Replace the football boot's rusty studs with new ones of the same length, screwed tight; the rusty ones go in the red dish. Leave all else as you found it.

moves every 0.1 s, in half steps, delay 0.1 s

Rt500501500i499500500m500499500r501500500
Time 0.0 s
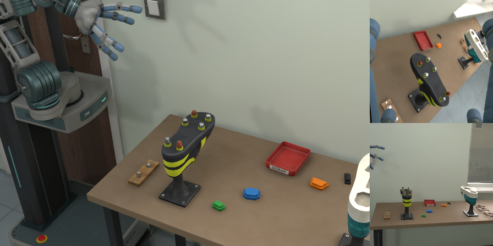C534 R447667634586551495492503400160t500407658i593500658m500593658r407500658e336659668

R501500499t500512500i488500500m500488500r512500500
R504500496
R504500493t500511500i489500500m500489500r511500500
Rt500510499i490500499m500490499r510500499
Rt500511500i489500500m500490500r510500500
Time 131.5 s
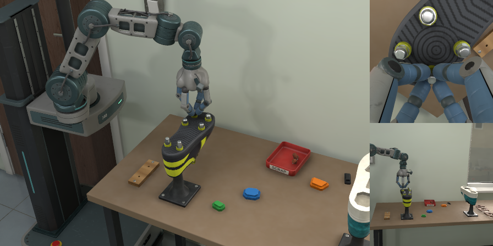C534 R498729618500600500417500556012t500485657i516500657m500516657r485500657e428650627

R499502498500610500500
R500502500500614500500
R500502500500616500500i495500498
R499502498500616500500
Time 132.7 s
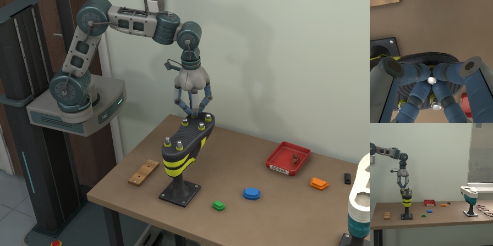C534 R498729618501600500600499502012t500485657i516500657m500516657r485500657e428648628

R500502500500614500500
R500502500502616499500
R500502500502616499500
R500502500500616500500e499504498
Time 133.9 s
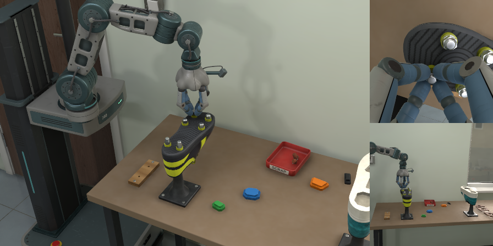C534 R498729618500600500417500444012t500485657i516500657m500516657r485500657e429646629

R500496500500568500500
R500494500
R500494500
Rm501495498
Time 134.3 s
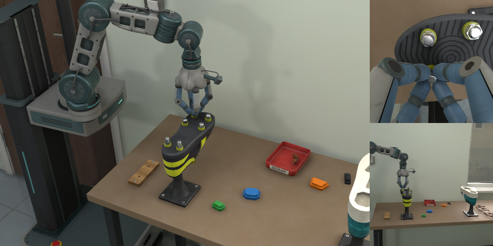C534 R498728618500600500402500481009t500486656i515500656m500514656r487500656e429646630

R500498500500500500500m501497498
Rm501498499
Rt500501499i498500499m501498499r502500499
Rt500501500i499500500m500499500r501500500
Rt500499500i501500500m500501500r499500500
Rt500496500i504500500m500503500r496500500
Rt500494500i506500500m500506500r494500500
Rt500492501i508500501m500508501r492500501
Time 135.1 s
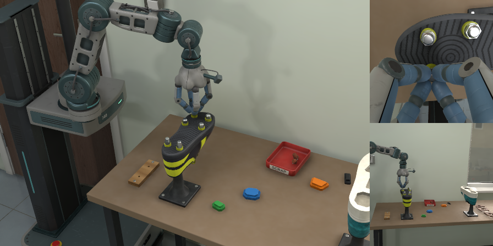C534 R498728618500600500402500481009t500486656i515500656m500514656r487500656e429646630

Ri505500501r493500501
Ri503500501m500505501r495500501
R500500500500492500500i502500501
R500502500500450500500e498506494
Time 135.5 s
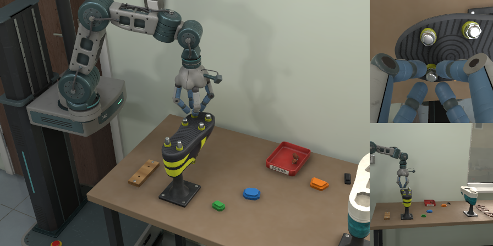C534 R498728618500600500402500481025t500478657i522500657m500521657r479500657e429646630

R500502500500406500500t500499500r499500500
R499502498500384500500
R500502500500380500500
R500502500500378500500
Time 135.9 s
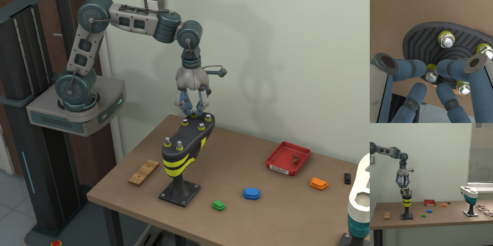C534 R498728618500600500428500431027t500477657i523500658m500523657r477500657e429647629

R500502500500378500500
R500502500500380500500
R500502500500380500500
R500502500500380500500e498508494
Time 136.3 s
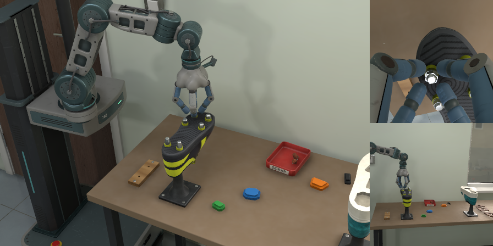C534 R498729618500600499509499400027t500477657i523500658m500523657r477500657e428647629

R500502500500380500500
R500502500500378500500
R502502499500378500500
R502502499500380500500
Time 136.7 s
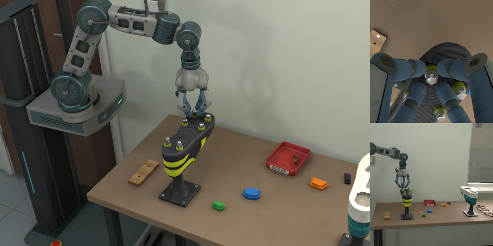C534 R498729618501600500584499445027t500477657i523500658m500523657r477500657e428648628

R499502498500380500500
R500502500498380501500
R500502500498380501500
R501502502500380500500e500508497
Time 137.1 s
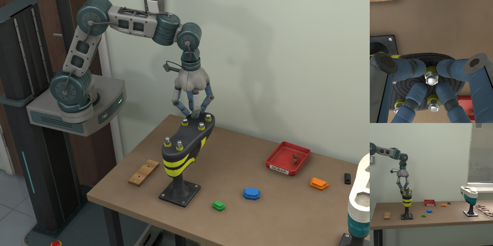C534 R498730618500600500595500531027t500477657i523500658m500523657r477500657e428648628

R500502500500380500500
R497502500500378500500
R500502503500378500500
R500502500500380500500
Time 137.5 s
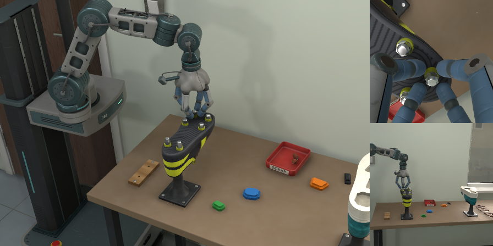C534 R498730618500600501524499597027t500477657i523500658m500523657r477500657e428649627

R500502500500380500500t500504500i495500500m500496500r504500500
R500502500500380500500
R500502500499386498500t500504500i495500500m500496500r504500500e499510498
R500500500499428498500t500504500i495500500m500495500r505500500
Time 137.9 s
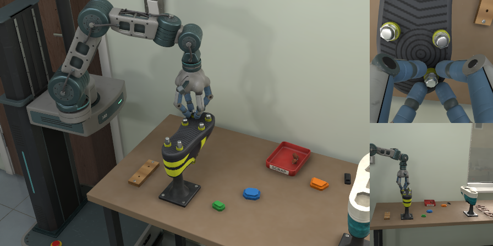C534 R498731618499600500440499580021t500480657i519500658m500520657r480500657e428650627

R499500498500482500500t500504500i495500500r505500500
R500500500500546500500t500504500i495500500m500495500r505500500
R500500500500596500500t500501500i498500499m500499500r501500499
R500500500500618500500t500509495i483500491m500484492r516500491
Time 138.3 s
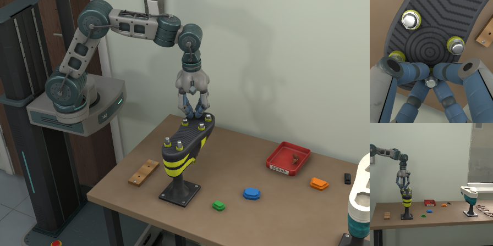C534 R498731618500600500443500582015t500483658i516500659m500517658r483500658e428650627

R500502500500620500500t500519488i470500479m500471480r530500480
R500502500500620500500t500525483i462500470m500462471r539500471
R502500499500622500500t500523485r537500472
R502500499500622500500i464500472m500464472
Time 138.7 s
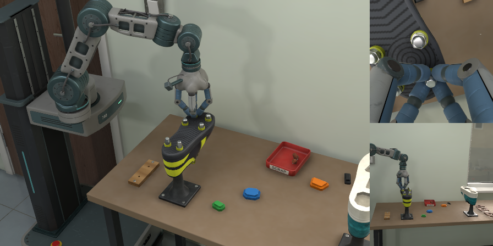C534 R498731618500600500528500596010t500486655i514500657m500515657r485500657e428649627

R502500499500622500500e500500500
R502500499500622500500
R502500499500620500500
R502500499500620500500
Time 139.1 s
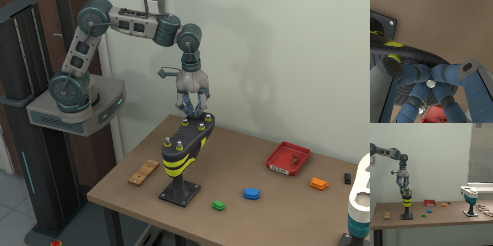C534 R498731618500600500593500538010t500486656i514500657m500514656r485500657e428648628

R500500497500622500500
R500500497500622500500e499502498
R499500498500620500500
R499500498500620500500
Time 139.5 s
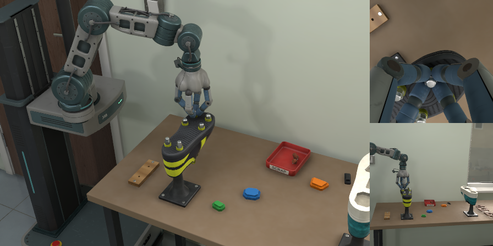C534 R498731618500600500592500461010t500486656i514500657m500514656r485500657e429648628

R499500498500622500500
R499500498500622500500
R499500498500620500500
R499500498500620500500
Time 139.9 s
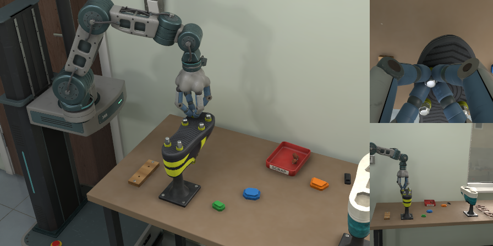C534 R498731618500600500517500401010t500486656i514500657m500514656r485500657e429647628

R499500498500622500500e499502498
R497500500500622500500
R497500500500620500500
R498500501500620500500
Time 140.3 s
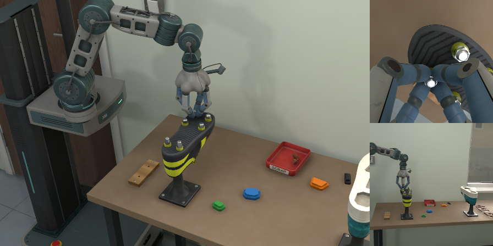C534 R498731618500600500433500426010t500486656i514500657m500514656r485500657e429647628

R498500501500612500500t500517490i471500480m500471480r529500480
R498500501500572500500t500506497i490500495m500490495r511500495
Rt500499500i501500500m500501500r499500500
Rt500497500i503500500m500503500r497500500
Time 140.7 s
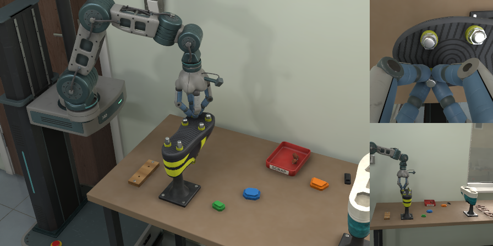C534 R498731618500600500402500481011t500485656i515500657m500515657r484500657e430646629

Rt500496500i504500500m500505500r495500500
R500500500500500500500i503500499
R500500500t500498500
Ri503500500m500502500
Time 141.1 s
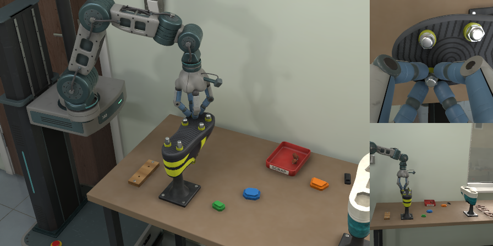C534 R498731618499600500402500482020t500481656i519500657m500520657r480500657e430646629

Rt500498500i503500500m500502500r498500500
Rt500497501i503500501m500502500
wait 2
R500500500500450500500i501500500
R500500500500400500500
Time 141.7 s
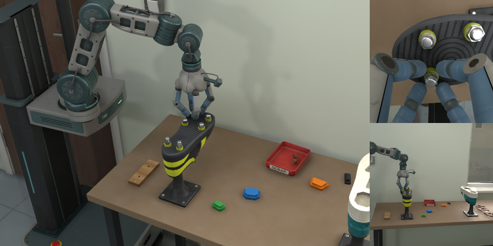C534 R498731618500600500405500468026t500478657i522500657m500522657r477500657e430646629

R500500500500380500500
R500500500500380500500e495508494
R500500500500380500500
R499500498500380500500
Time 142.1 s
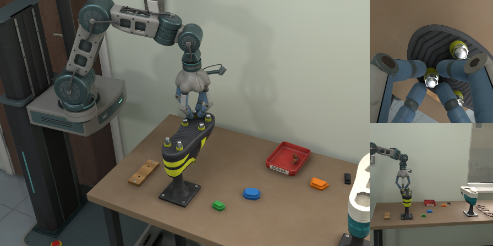C534 R498731618500600500455499411026t500478657i523500657m500522657r477500657e429647628

R501500502500378500500
R500500500500378500500m500501500
R499500498500380500500
R500500500500380500500
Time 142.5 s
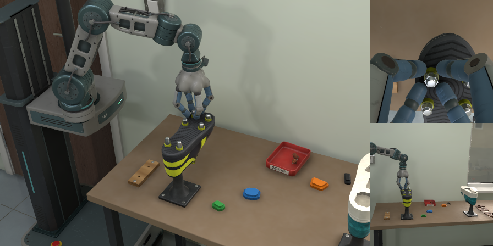C534 R498731618500600500551499414026t500478657i523500657m500523657r477500657e429648628

R501500502500380500500
R500500500500380500500e499508496
R500500500500378500500
R499500498500378500500
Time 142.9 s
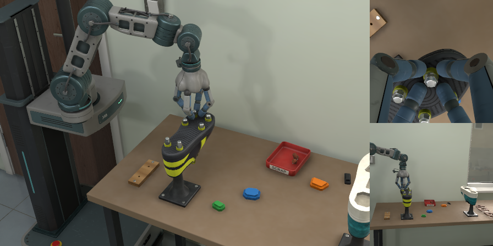C534 R498731618501600500597499475027t500478657i523500657m500523657r477500657e428648628

R500500500498380501500
R500500500498380501500
R501500502500380500500
R500500500500380500500
